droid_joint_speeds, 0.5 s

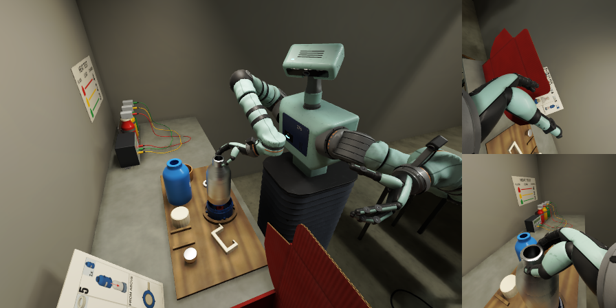R joints 133 10 -100 97 -152 139 -26, 459 57 272, 81 6 -59, 11 -99 5, 37, tips 13 14 104, 18 64 105, 4 64 105. L joints -53 52 90 141 106 -47 137, 296 455 426, 85 -52 8, -50 -76 42, 81, tips 13 10 103, 18 -89 104, 3 -89 105. Torso joints 225. Base. Camera 639 661 707, -29 -79 -54, -94 34 1

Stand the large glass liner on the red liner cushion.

[-0.19, -0.09, -0.03, -0.02, -0.19, 0.07, 0.05, 0.72, 0.000, 0.000, 0.000, 0.000, 0.000, 0.000, 0.000, 0.000, 0.000, 0.00, 0.00, 0.00, 0.00, 0.00, 0.00, 0.00, 0.00, 0.000, 0.000, 0.000, 0.000, 0.000, 0.000, 0.000, 0.000, 0.000, 0.001, 0.000, 0.000, 0.000]
